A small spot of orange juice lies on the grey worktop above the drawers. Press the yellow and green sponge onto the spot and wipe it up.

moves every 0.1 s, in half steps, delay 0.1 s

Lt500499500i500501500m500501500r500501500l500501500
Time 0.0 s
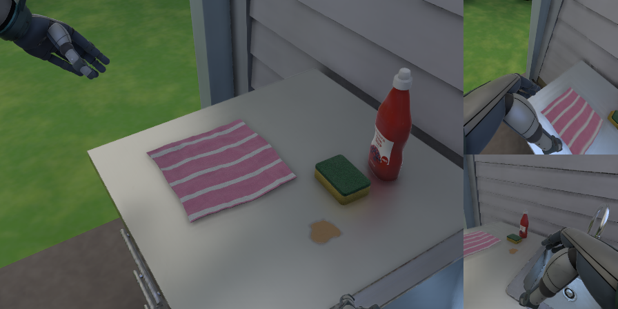C541 R513605303487582556576472558093t515490622i521603619m504605623r487605619l472601598e457585187 L436601430570568478507463407093t515510622i521397619m504395623r487394619l472398598e351627400

L513502500502502501500t500495500i500504501m500505500r500505500l500503502
L535508497503506499500
L560514495506512501500t500495500m500505500r500505500
L583518493511518501500t500495500m500505500r500505500l500502501
L597522491513524500500l500503502
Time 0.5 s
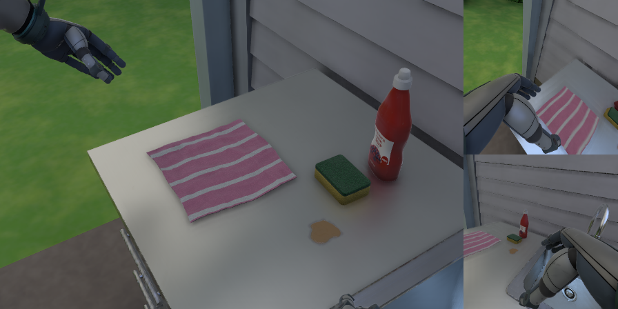C541 R513605303487582556576472558093t515490622i521603619m504605623r487605619l472601598e457585187 L445603429568569476501467406089t515504622i521400620m504400623r488400620l472401600e354627402

L602522491515528501500t500499500i500497499m500501500
L601522492515530501500t500489501i500503501m500503500
L595520492516530499500t500499500i500501501m500501500
L590520492518532500500
L588520493518532500500
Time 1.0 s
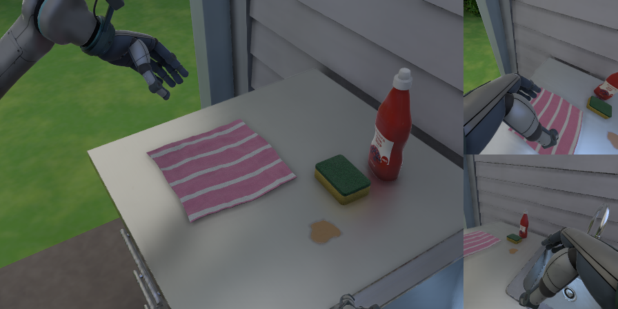C541 R513605303487582556576472558093t515490622i521603619m504605623r487605619l472601598e457585187 L471609426560574469475480405079t515497623i521401621m504404623r488403620l472404602e364622409

L588518493518532500500i500503501
L584518491518530500500
L586518492517530501500
L586518492515530501500
L588520493516532499500
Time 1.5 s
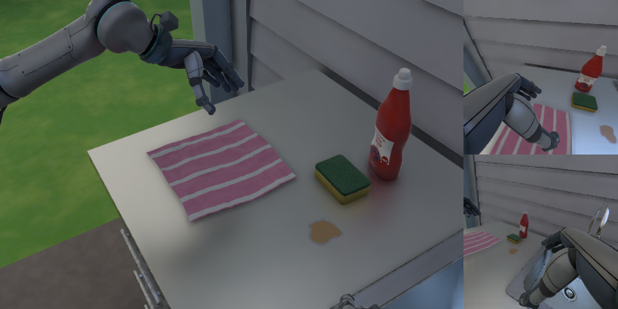C541 R513605303487582556576472558093t515490622i521603619m504605623r487605619l472601598e457585187 L494614424549580465449494414081t515501622i521404621m504404623r488403620l472404602e376613414

L588522493518532500500
L593524491518530500500
L598528489518530500500
L599532487516528499500
L598538484513526500500
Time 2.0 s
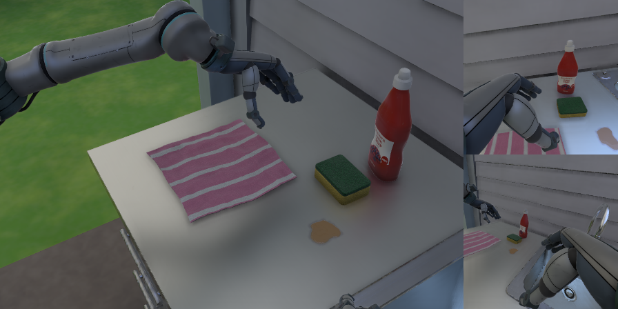C541 R513605303487582556576472558093t515490622i521603619m504605623r487605619l472601598e457585187 L519621421538586466426506433081t515501622i521404621m504404623r488403620l472404602e394602416

L589546485512520499500
L578554484509514500500e573504486
L558552485
L537546487501502498500
L518528491
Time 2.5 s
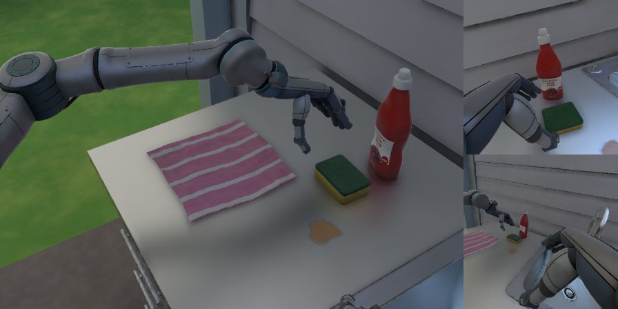C541 R514605303487582556576472558093t515490622i521603619m504605623r487605619l472601598e457585187 L539633416532589467417510445081t515501622i521404621m504404623r488403620l472404602e414599412

L506512496
hold
hold
L500502500
L507518494
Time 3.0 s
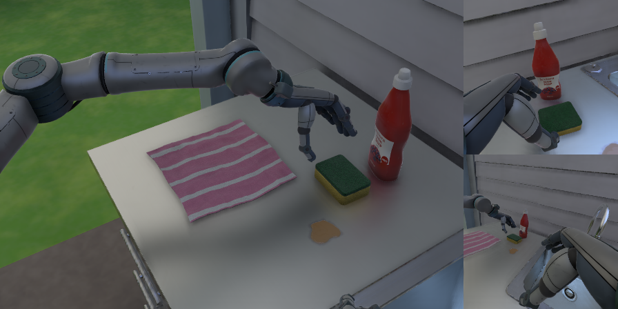C541 R513605303487582556576472558093t515490622i521603619m504605623r487605619l472601598e457585187 L540636415533588467417510445081t515501622i521404621m504404623r488403620l472404602e416600412

L516536485
L521550479
L524554478
L520548481
L516538485
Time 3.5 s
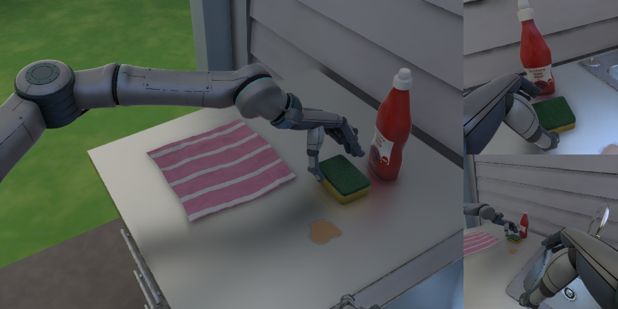C541 R513605303487582556576472558093t515490622i521603619m504605623r487605619l472601598e457585187 L545647411533588467417510445081t515501622i521404621m504404623r488403620l472404602e420602411

L508522493
L502508496
hold
hold
Lt500494500i500506501m500506500r500505500l500505502
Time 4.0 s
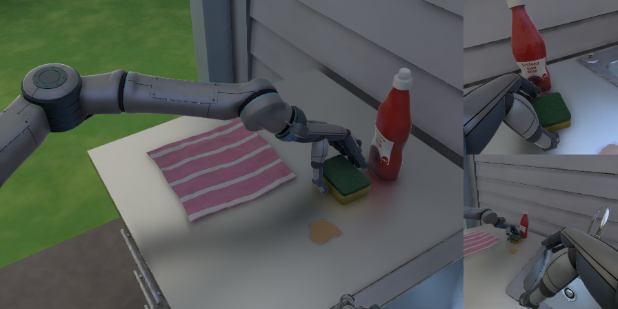C541 R513605303487582556576472558093t515490622i521603619m504605623r487605619l472601598e457585187 L546651409533588467417510445081t515501622i521404621m504404623r488403620l472404602e423604410

Lt500488500i500512502m500512500r500511500l500510504
Lm500512500r500511500
Lt500497500i500505501m500499500r500509500l501507502
Lt500498500i500505500m500498500r500506500l501504501
Lt500493500i500507500m500499500l500503501
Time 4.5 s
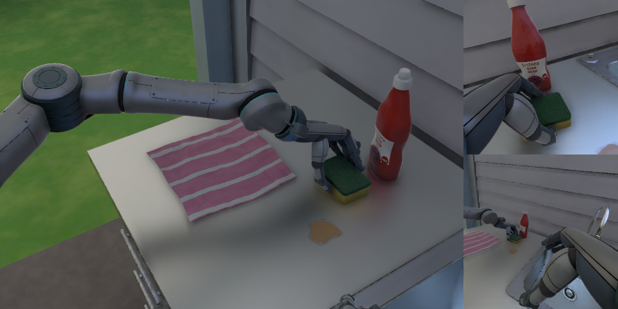C541 R513605303487582556576472558093t515490622i521603619m504605623r487605619l472601598e457585187 L546651409533588467417510445064t515492622i521415623m504413623r488414620l472415605e423604410

L501496498t500490500i500508500m500503500
L497478492t500489499i500507500m500504500r500504500l500503501
L493460481t500490499i500507500m500505500r500506500l500504501
L482452458500506500500t500491498
L473458432500512500500i500506499m500504499r500506500l500504501
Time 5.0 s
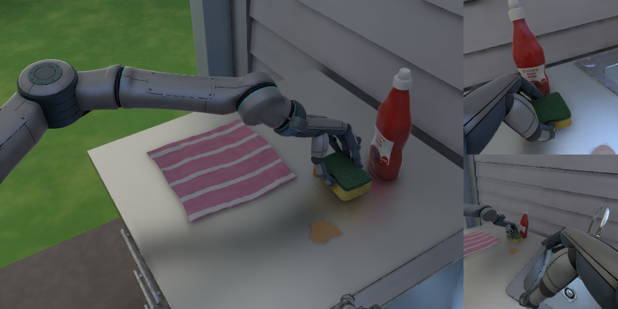C541 R513605303487582556576472558093t515490622i521603619m504605623r487605619l472601598e457585187 L545645406533588467417511445051t516486622i521422623m504416623r487418620l472419607e422602410

L467478416500516500500t499491498i500508499m500505499r500508500l501506501
L465500410499518502500t499494499i500506499
L470524424499514502500t499496500i500503500
L477538445500508500500t499497500r500505499l500503500
L487542467t499497500r500505499
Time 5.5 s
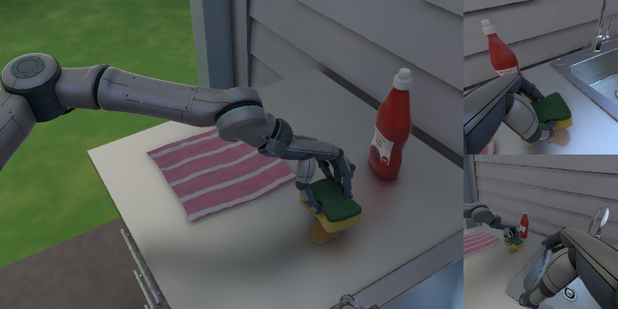C541 R513605302487582556576472558093t515490622i521603619m504605623r487605619l472601598e457585187 L536644385529589463411511456047t516485622i521426623m504421622r487424620l473425608e415600412

L492540480t499497500l500503500
L496528489m500501501
L499514497r501504500
L500508500t498497500
L500508500t498496499
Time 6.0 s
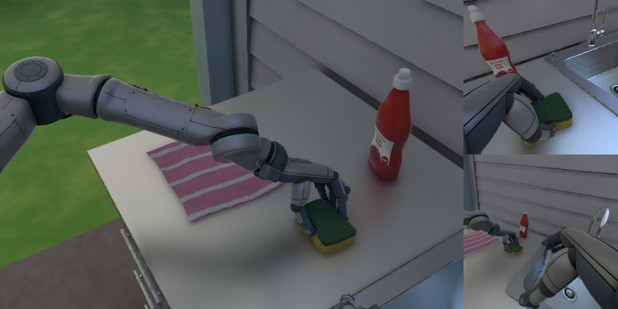C541 R513605303487582556576472558093t515490622i521603619m504605623r487605619l472601598e457585187 L535651382529588463410511457048t517487623i521425623m504421623r487426620l472427608e415602412

Lr500504500
hold
hold
L494504522
L486504538
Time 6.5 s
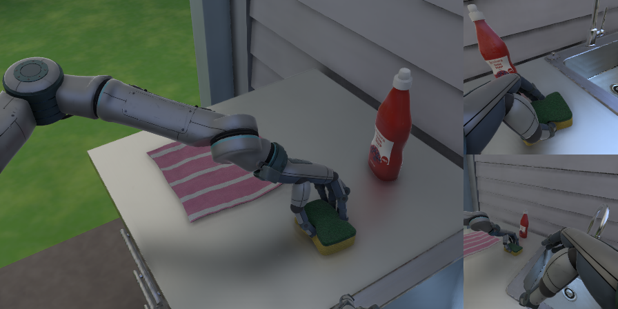C541 R513605302487582556576472558093t515490622i521603619m504605623r487605619l472601598e457585187 L535652382529588463410511457048t517486622i521425623m504421623r487427620l472427608e415602412

L482504529l500501500
L482504505
L491504476
L503504457
L520504449t498497500e533502491
